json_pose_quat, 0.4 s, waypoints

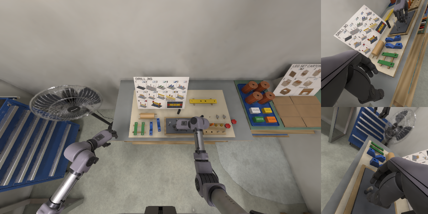R 408 -142 73, -1 9 -100, 18 98 9, 22, tips 15 28 124, 22 66 126, 5 65 125, -11 40 65, -27 38 58. L 310 320 187, 0 0 -100, -82 57 0, 39, tips 15 -20 125, 23 -74 125, 5 -75 125, -13 -75 122, -34 -75 110. Base. Head 0 66. Camera 220 0 928, 41 0 -91, 0 -100 0
{"right": {"position": [0.408, -0.142, 0.073], "rotation": [0.010, -0.088, -0.995, -0.045], "gripper": 0.022, "thumb": [0.015, 0.028, 0.124], "index": [0.022, 0.066, 0.126], "middle": [0.005, 0.065, 0.125], "ring": [-0.011, 0.040, 0.065], "little": [-0.027, 0.038, 0.058]}, "left": {"position": [0.310, 0.320, 0.187], "rotation": [0.001, -0.462, 0.887, -0.001], "gripper": 0.039, "thumb": [0.015, -0.020, 0.125], "index": [0.023, -0.074, 0.125], "middle": [0.005, -0.075, 0.125], "ring": [-0.013, -0.075, 0.122], "little": [-0.034, -0.075, 0.110]}, "base": [0.000, 0.000, 0.000], "head": [0.000, 1.149]}

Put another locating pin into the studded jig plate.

{"right": {"position": [0.375, -0.275, 0.099], "rotation": [0.006, -0.193, -0.981, -0.025], "ring": [-0.011, 0.040, 0.066], "little": [-0.027, 0.038, 0.059]}, "left": {"gripper": 0.040, "thumb": [0.015, -0.019, 0.124], "ring": [-0.013, -0.074, 0.122]}}
